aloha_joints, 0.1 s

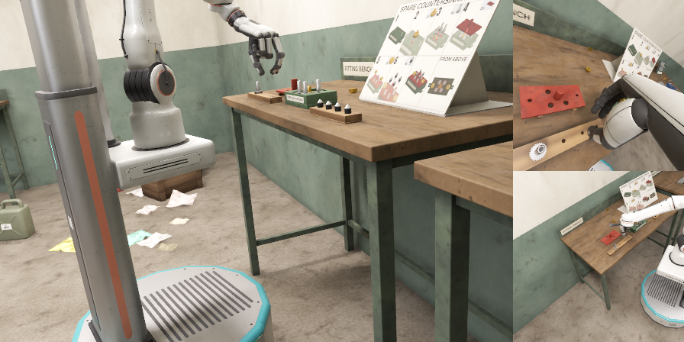R joints -28 -1 113 -67 86 79, 528 81 972, 2 -4 -100, 47 -88 5, 29, tips 21 41 176, 34 92 178, 9 91 178, -14 57 94, -30 55 85. Torso joints 400. Base. Camera -375 -1227 1058, 50 82 -28, 83 -55 -11
[-0.481, -0.017, 1.974, -1.172, 1.505, 1.378, 0.21, 0.021, 0.041, 0.176, 0.034, 0.092, 0.178, 0.009, 0.091, 0.178, -0.014, 0.057, 0.094, -0.030, 0.055, 0.085, 0.400, 0.000, 0.000, 0.000]

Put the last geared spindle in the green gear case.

[-0.569, 0.082, 1.865, -1.171, 1.573, 1.404, 0.21, 0.021, 0.041, 0.176, 0.034, 0.091, 0.178, 0.009, 0.092, 0.178, -0.014, 0.057, 0.094, -0.030, 0.056, 0.084, 0.400, 0.000, 0.000, 0.000]
